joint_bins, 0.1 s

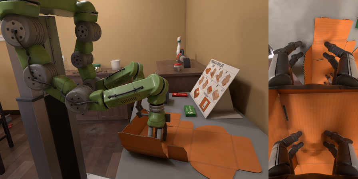R joints -17 9 31 64 133 130 62, 524 -56 817, 1 0 -100, 2 100 0, 60, tips 18 -38 147, 18 38 146, -18 37 147, -18 -39 146. L joints 0 -25 29 112 43 -123 -139, 414 198 841, 28 -1 -96, 96 -2 28, 60, tips 18 38 147, 18 -38 146, -18 -38 147, -18 38 147. Torso joints 715. Base. Camera 685 -691 1255, -36 89 -29, 93 35 -7

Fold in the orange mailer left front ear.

128 128 128 128 128 128 128 122 128 128 128 128 128 128 128 128 128 128 129 129 127 129 128 127 128 128 129 122 128 128 128 128 128 128 128 128 128 128 128 128 128 128 128 128
